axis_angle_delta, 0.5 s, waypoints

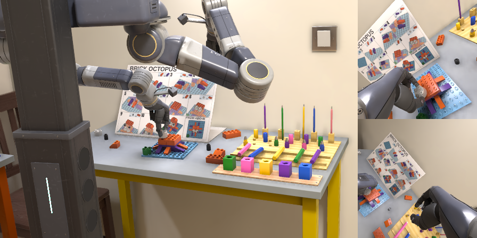R 398 -319 312, 0 0 -100, 99 17 0, 9, tips 15 30 124, 15 64 126, 6 43 74, -10 40 66, -22 40 59. L 415 -114 78, 0 1 -100, -100 9 0, 15, tips 15 -26 124, 15 -67 125, 7 -45 63, -10 -43 56, -22 -41 51. Base. Camera -1179 -675 600, 92 29 -27, 28 -96 -7

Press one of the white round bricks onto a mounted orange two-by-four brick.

right position: 0.0 0.0 0.0; gripper: 0.8; thumb: 0.0 -0.1 0.0; index: 0.0 -0.1 0.0; middle: 0.0 0.0 0.0; ring: 0.0 0.0 0.0; little: 0.0 0.0 0.0
left position: 0.1 -0.1 -0.3; rotation: -0.44 0.18 0.88 1.0; gripper: 0.1; thumb: 0.1 -1.7 -0.5; index: 0.2 1.6 -0.5; middle: 0.0 0.0 0.0; ring: 0.0 0.1 0.0; little: 0.1 0.0 0.0
base: 0.0 0.0 0.0
